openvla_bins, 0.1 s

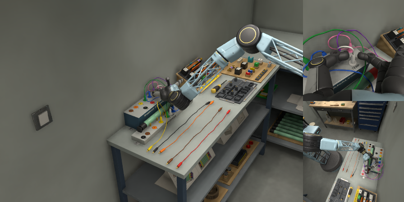R 67 -72 1966, -30 -25 92, 94 -23 24, 21, tips 0 -24 158, 30 125 157, 0 21 160, -30 120 161. Base. Camera 1099, -7 -85 -52

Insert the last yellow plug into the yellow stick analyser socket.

128 129 128 128 128 128 34 128 128 128 128 128 128 128 128 128 128 126 129 128 128 128
